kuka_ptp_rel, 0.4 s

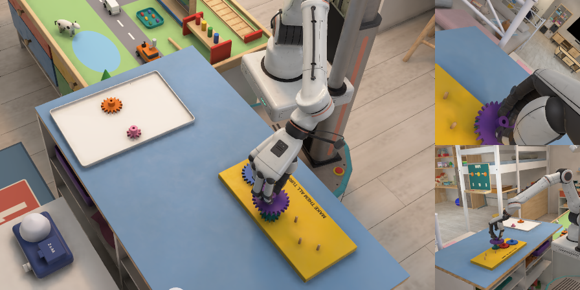R joints -68 17 100 -55 49 60, 384 559 104, 3 1 -100, 93 37 3, 13, tips 22 47 176, 34 84 178, 8 79 177, -15 61 79, -31 60 72. Torso joints 377. Camera 949 1374 1455, -28 -58 -77, -93 37 5

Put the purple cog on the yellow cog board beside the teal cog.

PTP_REL {A1 -6.07, A2 4.91, A3 -5.98, A4 -2.24, A5 5.03, A6 3.11}
GRIP(0.0)
